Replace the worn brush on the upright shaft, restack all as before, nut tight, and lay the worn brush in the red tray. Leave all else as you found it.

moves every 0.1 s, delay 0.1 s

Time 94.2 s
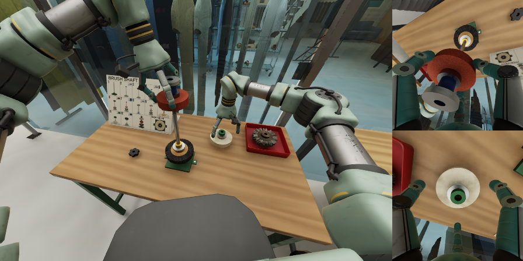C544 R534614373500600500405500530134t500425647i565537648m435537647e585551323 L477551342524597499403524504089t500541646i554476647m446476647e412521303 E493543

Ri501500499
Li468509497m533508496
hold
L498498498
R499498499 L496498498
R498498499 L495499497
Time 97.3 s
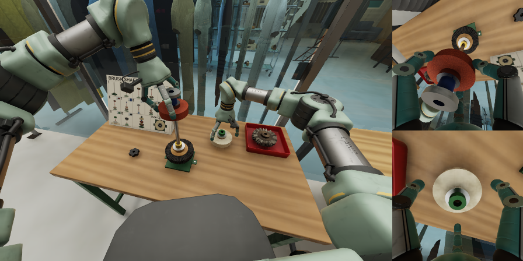C544 R534621374500600500405500530136t500424647i566538647m434538646e584554324 L476562342524597499403524504089t500540646i554475647m447475647e409528304 E493543

R500526498t500505500i496498500m504497500 L499535498500500493500
R500515498t500512500i489494500m511494500 L498536498500500489500
Rt500512500m511494500 L498537498500500488500
R500500499t500508500i490494500m511494500 L499542499499500489500e484551496
Rt500503500i500501500m500500501 L499547499499500492500e489549496
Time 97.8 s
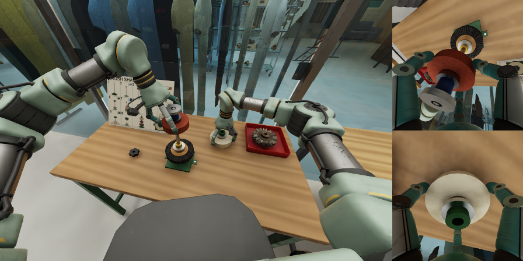C544 R534630374500600500405500530115t500435647i557533646m443533646e584561324 L476580342536593498407536504090t500540645i554474647m446475647e401548304 E493543

Rt500501502i489494502m512493502 L500549499500500495500
Rt500511502i477487500m524486500 L500546499
Rt500520501i467481497m534481497 L500537499
Ri468483497 L501527499t500495499i474508498m524510498
Rt500521501i468484498 L501514499t500498500i491503501m509502501
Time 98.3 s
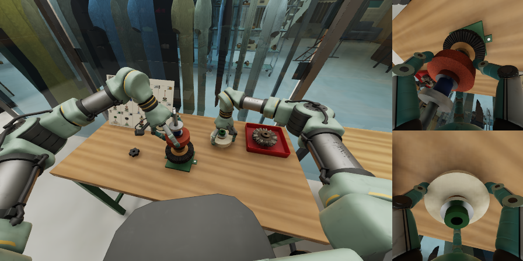C544 R534630374500600500405500530112t500435648i556531647m444531647e584561324 L476597342539592498408539504090t500540645i554474647m446474647e399560302 E493543

Lt500501500i501500500m499500500
L500500499t500502500i502499500m499498500
Lt500503500i502499500m498498500
Lt500504500i503498500m497498500
Lt500520501i510491500m490491500
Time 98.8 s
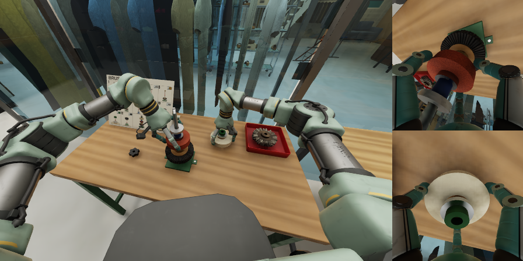C544 R534630374500600500405500530112t500435648i556531647m444531647e584561324 L476600342540591498409540504098t500544646i557472647m443473647e398563302 E493543

Lt500523501i511490500m489489500
Lt500520500i506492499m493492499
Lt500510500i499498499m500497499
Li496501499m504501499
Li495502500m506502500
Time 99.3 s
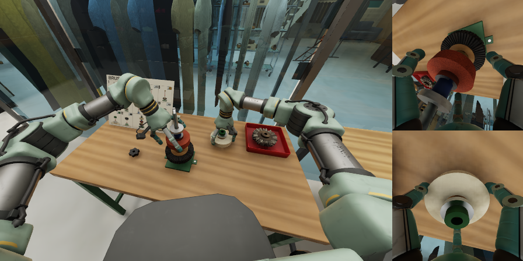C544 R534630374500600500405500530112t500435648i556531647m444531647e584561324 L476600342540591498409540504128t500569647i564464647m436464647e398563302 E493543

Li496502500
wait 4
L501499499
hold
hold
R500489499 L500489499
R499477498500499500500 L499479499
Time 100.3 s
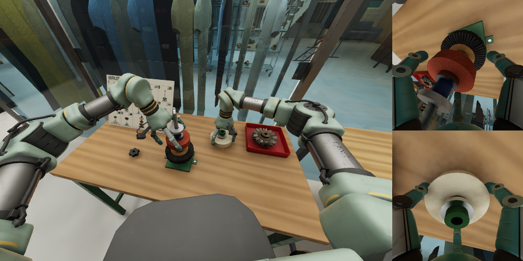C544 R534630374500600500405500530112t500435648i556531647m444531647e584561324 L476599342540591498409540504122t500569647i560465647m440465647e398563302 E493543

R497458497500498500500 L492470499
R493444495500497500500e496464502 L481469499e496487499
R489435492500496500500 L463473500e480483488
R485432490500495500500 L449479501t500498500i496502500m503502500
R483432489500494500500 L439488503500499502500t500490500i489506500m510506500
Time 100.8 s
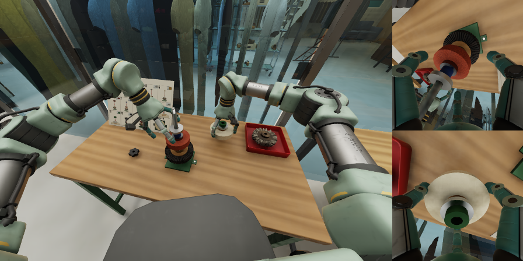C544 R532611372500600500404500527112t500435648i556531647m444531647e584550324 L469589342540592498409540504122t500569647i560466647m440465647e395558300 E493543

R482432489500493500500 L437497504500499505500
R482432489500493500500 L441511506500498510500t500491500i489506500m510506500
R483433489500493500500 L445523507500496515500t500495500i489506500m510506500
R483433489500494500500 L450533508500495518500t500495500i489506500m510506500
R483433488500494500500 L452537509500495519500t500495500i490506500m510506500
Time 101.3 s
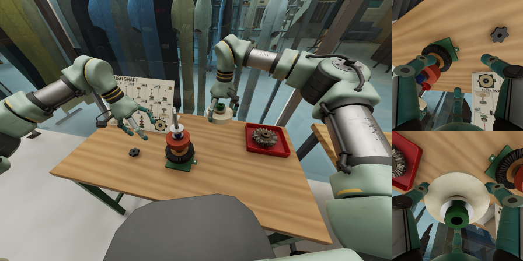C544 R524580368500600500401500516112t500435648i556531647m444531647e578528322 L441593346527596500404527500089t500557647i543475647m456474647e383551291 E493543

R483433488500494499500 L454541510500495519500t500493500i490506500m510506500
R481434487500493500500 L458544509500495518500t500492500i496503500m509505500
R474439483500494500500 L466548507500496515500t500491500i496503500m505502500
R466446478500494500500 L476549504500497511500t500488500i497502500m503502500
R457459472 L487542502t500498500i495503500m505503499
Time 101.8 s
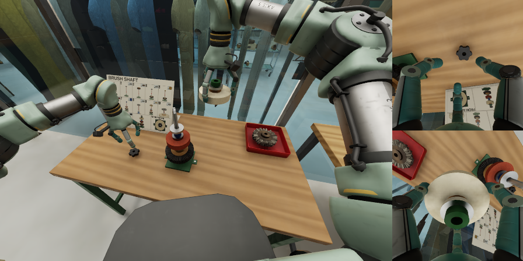C544 R515555363500600500400500508112t500435648i556531647m444531647e570514318 L424611349504600500400504494068t500546647i535480647m466480647e382554290 E493543

R450472469500497500500 L495531500t500491498i486508496m514508496
R445486466 L499517500501500501500t500498499i498501499m502501499
R444495465500499500500 Lt500489498i491505497m508505497
R446501465 Lt500499501i507496502m493496502
R451504468
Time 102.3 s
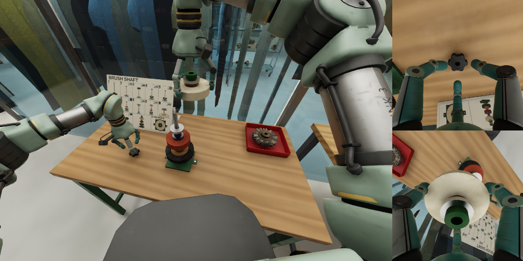C544 R493546349501600500400501504112t500435648i556531647m444531647e554506316 L421622350501600500400501493047t500536645i526485644m474485645e383560290 E493543

R464509476
R479513485
R493511494 Lt500501500
hold
hold
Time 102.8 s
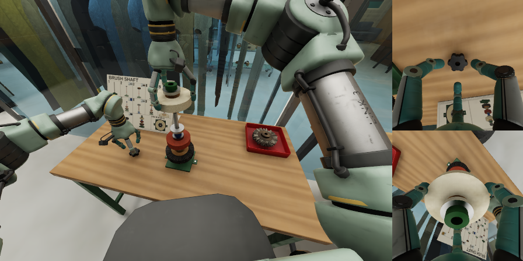C544 R481551342501600500400501504112t500435648i556531647m444531647e545508317 L422622350501600500400501493059t500538647i533482647m468481647e383560290 E493543

R501498498
hold
hold
R501500499
R502502499
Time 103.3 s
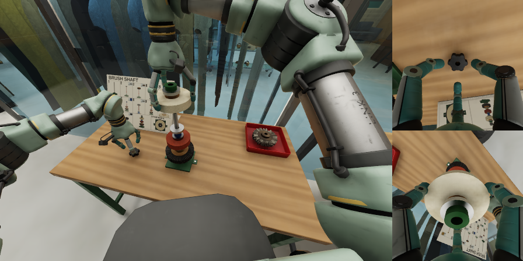C544 R481551342500600500400500504112t500435648i556531647m444531647e545508317 L422622350501600500400501493059t500538647i533481647m468481647e383560290 E493543

R502504499
R502504499t500519500i468483497
R501504498
R501504498
R501504498
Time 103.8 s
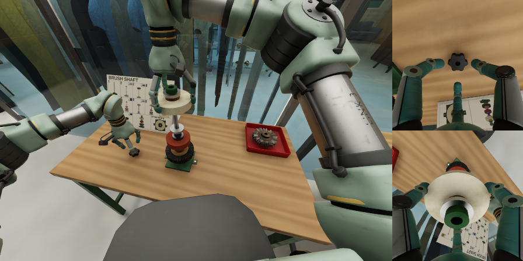C544 R480554342500600500400500504112t500435648i556530647m444531647e545510318 L422622350501600500400501493059t500538647i533481647m468481647e383560290 E493543

R502504499
hold
hold
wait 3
R502498498
R503498498
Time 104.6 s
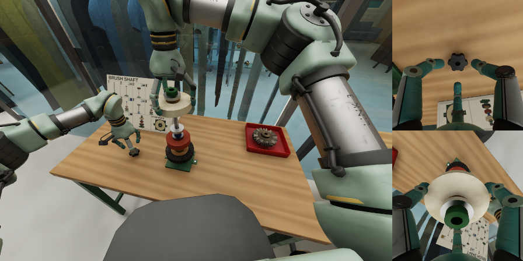C544 R481555342500600500400500504112t500435648i556530647m444531647e546511318 L422622350501600500400501493059t500538647i533481647m468481647e383560290 E493543

hold
hold
hold
R501508499 L500509499500501501500
R501518499 L500520499500502501500
R501529499 L500528498
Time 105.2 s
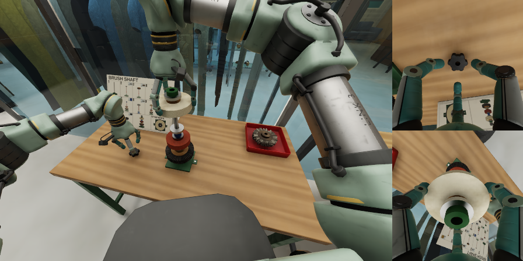C544 R481556342500600500400500504112t500435648i556530647m444531647e546511319 L421623350500600500400501493059t500538647i533481647m468481647e383560290 E493543

R502533499 L500527499t500496500i496502500m504502500
R502535498 L500517499t500488500i490506500m511506500
R502533498 L501508499t500488500i490506500
R502528498 Lt500488500i489506500m511506500
R502522498t500514501i476487499m525487499 Lt500497500i498501500m502501500
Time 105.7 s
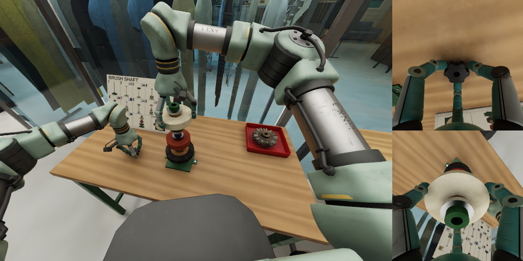C544 R481571342500600500400500504112t500435648i556531647m444531647e549522324 L421633350500600500400500495039t500527647i525486647m476486647e384566290 E493543

R502513498t500505501i492495501m508496501 L501498498t500494497i492504496m509505496
Rt500499500i501500500m499500500 Lt500486493i482510490m519511490
Rt500498500i502501500m498501500 Lt500479490i474515485m527516484
Rt500497500i503501500m498501500 Lt500483492i478512488m523513487
Rt500496500i503502500m497502500 Lt500488495i483509492m518510491
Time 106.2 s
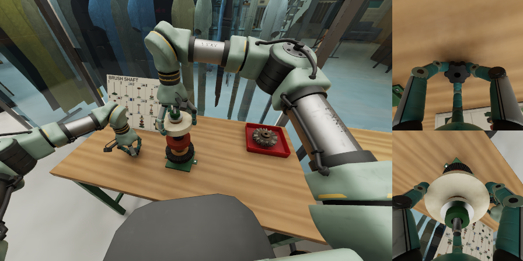C544 R481576342500600500400500504117t500433648i557532647m442532646e549525325 L421633350500600500400500495033t500524645i522488645m479488646e384566290 E493543

Rt500492499i507505500m493505500
hold
Rt500496499m496503500
hold
Rm501500500
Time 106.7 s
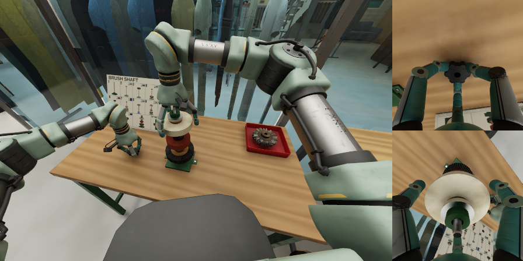C544 R481576342500600500400500504134t500425647i565537647m434537646e549525325 L421633350500600500400500495033t500524646i522488645m479488646e384566290 E493543

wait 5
L502497499
hold
hold
R501499499
hold
hold
R501489499 L501488499
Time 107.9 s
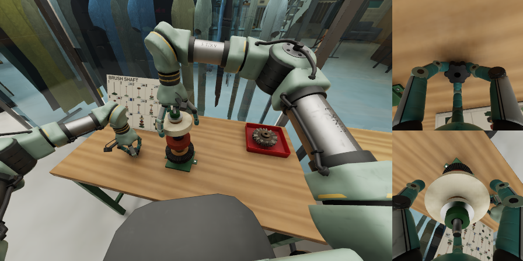C544 R481576342500600500400500504134t500425646i565537647m435537647e549525325 L421632350500600500400500495033t500524646i522488645m479488646e384566290 E493543

R501478498 L501477499500499500500
R503463497 L504459499500496500500
R508456495 L507447498500492500500i483508493m517511491
R523462490 L512437498500487500500
R539474484e535489496 L516434497500483500500t500485494i480509491m520512489
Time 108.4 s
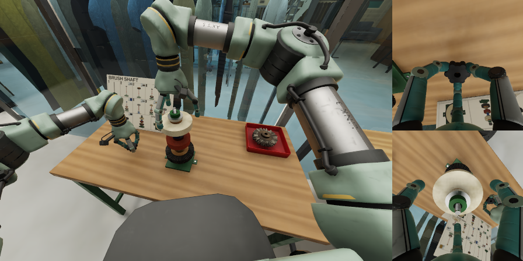C544 R482565341500600500400500504134t500425646i565537647m435537647e549518322 L423619350500600500401500489033t500524646i522488646m479488646e384560290 E493543

R553486478 L519433497500480500500t500483493i477511489m523513487
R561492475 L520433497500479500500t500481491i475512486m525515484
R563494473 L520434497499479500500
R563495472 L519433496499479500500m525515485
R562495473 L518433496500479500500i476512487
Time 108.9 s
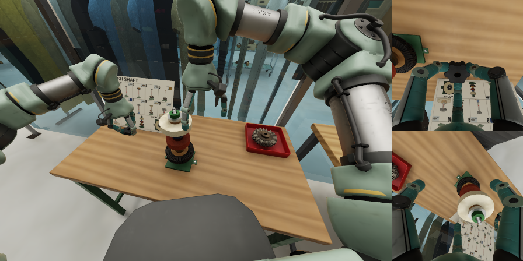C544 R505560332500600501400500504134t500425646i565537647m435537647e570516319 L430591349500600500408500460032t500524645i521488645m479488646e386545293 E493543

R563495473 L518433496500479500500
R563495473 L519434496500480500500
R563495473 L522436496500480500500
R563495472 L530440495500481500500
R562495472 L539447494500483500500
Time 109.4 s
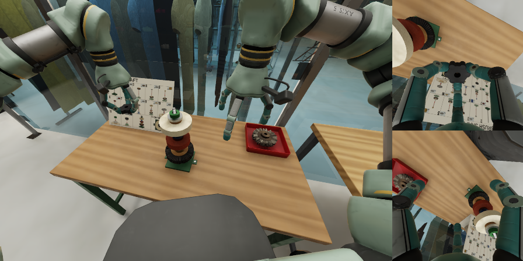C544 R532558321500600501400500504134t500425646i565537647m435537647e596517310 L438563348500600500425500434032t500524645i521488645m479488646e394527295 E493543

R560495474 L550460492500487500500
R556496476 L559474491500491500500
R545496480 L564488490
R532497485 L565496490500498500500
R517497491 L562502490
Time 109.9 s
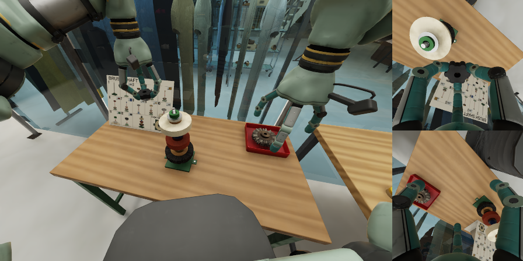C544 R557556311500600501400500504134t500425646i565537647m435537647e620521292 L464550345500600500436500423032t500524645i521488645m479488646e414516302 E493543

L555505491
L540510493
L524513495
L509511497
L502506498
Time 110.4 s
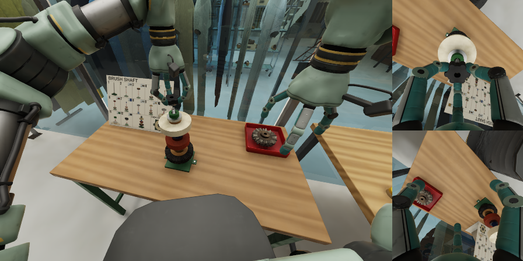C544 R559556310500600500400500504134t500425646i565537647m435537647e621521290 L480554342500600500436500423032t500524645i521488645m479488646e424518306 E493543

hold
hold
hold
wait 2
R497499499 L497499498
hold
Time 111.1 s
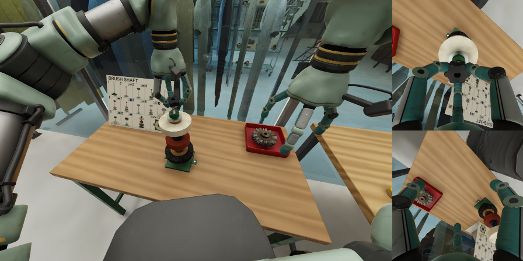C544 R559556310500600500400500504134t500425646i565537647m435537647e621521290 L481555342500600500436500423032t500524645i521488645m479488646e425520307 E493543

Lm526514485
hold
hold
L499499499
L499501499
L498504499
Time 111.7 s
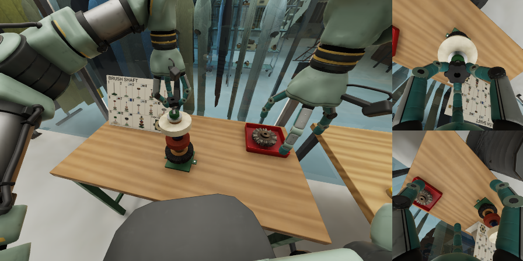C544 R558556310500600500400500504134t500425646i565537647m435537647e621521290 L480555342500600500436500423032t500524645i522488645m479488646e424520307 E493543

L498506498
L498506498
L499506499
L499505499
L499505499t500484493i478511489m523513486
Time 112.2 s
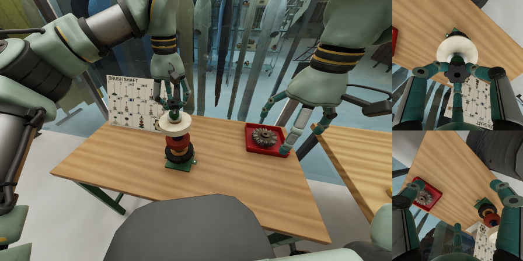C544 R558556310500600500400500504134t500425646i565537647m435537647e621521290 L480558342500600500436500423032t500524645i522488645m479488646e423522307 E493543

L499505498t500488495i483507492m518510490e501510504
L499506498e501510504
L499506498
L499506499t500488495
L499499499t500486494i481509491m521512489
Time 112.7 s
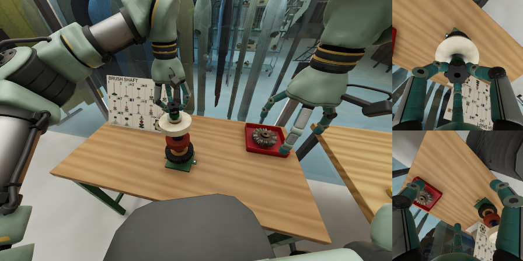C544 R558556310500600500400500504134t500425646i565537647m435537647e621521290 L480560342500600500436500423033t500524645i522488645m479488646e423525308 E493543

hold
hold
hold
hold
hold
L500499499500521500500i480510491m522512489
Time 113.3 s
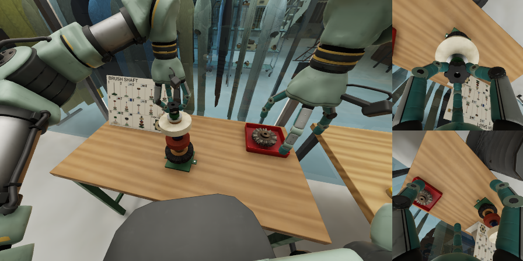C544 R558556310500600500400500504134t500425646i565537647m435537647e621521290 L480560342500600500436500423033t500524645i522488645m479488645e423525308 E493543

L500499499500543500500t500483492i476512488m525514486
L499499499500560500500t500481491i474513486m528515483
L499499499500564500500t500480491
L499499499500565500500t500482492i476512488m527513485
L499499499500565500500i476513487
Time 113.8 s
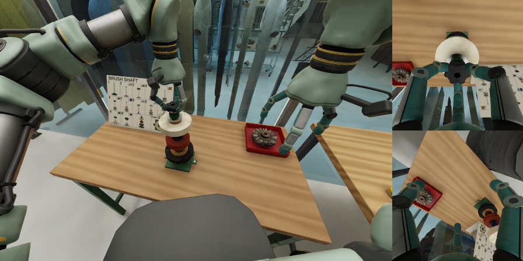C544 R558556310500600500400500504134t500425646i565537647m435537647e621521290 L480560342500600500402500480032t500523645i521488645m478488645e423521307 E493543

L499499498500565500500
L499499498500565500500t500481491i474514485m528515483
L499499498500565500500e501494498
L499499498500565500500
L499499498500565500500
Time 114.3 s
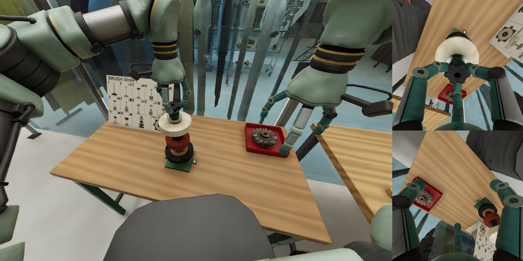C544 R558556310500600500400500504134t500425646i565537647m435537647e621521290 L480560342499600500428500569032t500523645i521487645m478488645e422517305 E493543

L499499498500565500500t500482492i476513487m527513485
L499499498500565500500t500481491i475514486m529514483
L499499498500565500500t500478489i472516483m532516480
L499499498500565500500t500475487i468518479m534518477
L498499498500565500500t500474486i467518478m536519475
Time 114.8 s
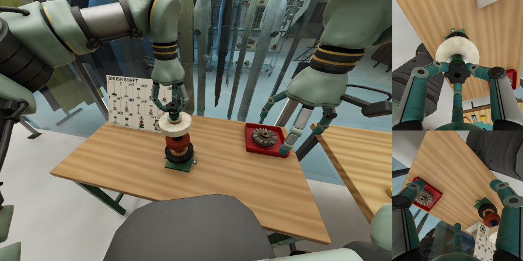C544 R558557310500600500400500504134t500425646i565537647m435537647e621521290 L480560342500600500516500599032t500523645i521488645m479488645e422513303 E493543

L498499499500565500500
L498499499500565500500m536518475
L498499499500565500500e503498500
L498499499500565500500
L498499499500565500500
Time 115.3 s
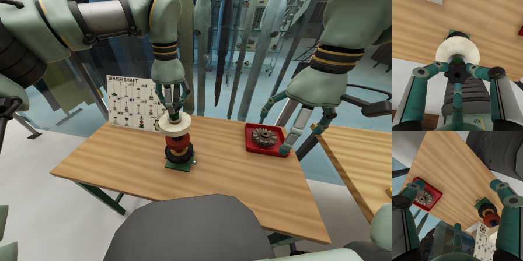C544 R558556310500600500400500504134t500425646i565537647m435537647e620521291 L480560342500600500591500542031t500523645i521488645m479488645e422511302 E493543

L498499499500565500500
L498499499500565500500
L499499499500565500500
L499499499500565500500
L499499499500565500500
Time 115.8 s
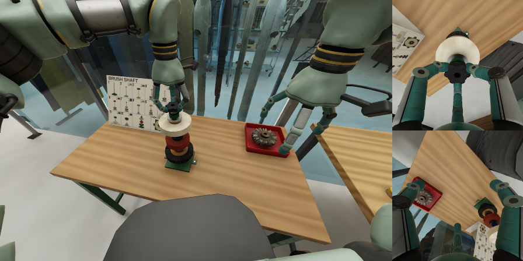C544 R558556310500600500400500504134t500425646i565537647m435537647e621521291 L480560342500600500586500449031t500523645i521488645m479488645e423509301 E493543

L499499499500565500500
L499499499500562500500t500480490i474515485m528514483
L499499499500545500500t500493497i490505496m511505496
L499499499500526500500t500501500i501500500m499500500
L499499499500509500500t500502500i502499500m498499500
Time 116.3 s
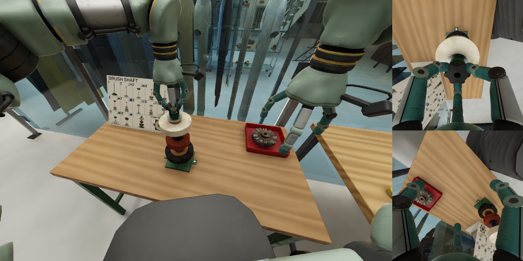C544 R558556310500600500400500504134t500425646i565537647m435537647e621521290 L480560342500600500517500401034t500524645i522487646m478488646e423507300 E493543

L499499499500499500500t500503500i502499500m498498500
L499499499500485500500t500503500i503498500m497498500
L499499499500471500500t500511500i510494500m491494500
L499499499500454500500t500513501i511493501e501506504
L499499499501442500500t500512501i510494501m494496501
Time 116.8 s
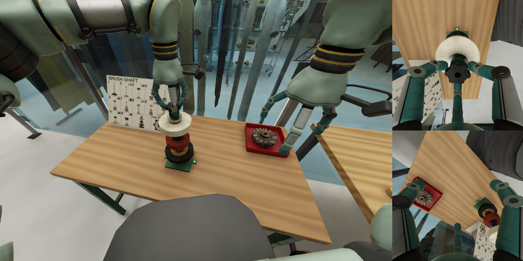C544 R558556310500600500400500504134t500425646i565537647m435537647e621521290 L480560342500600500534500406049t500532646i528484646m472484646e424507300 E493543

L499499498501434500500t500504501i504498501
L499498498501431500500t500499500i500501500
L499498498500431500500i498501500
L499498498500431500500
L499499499500431500500i499500500
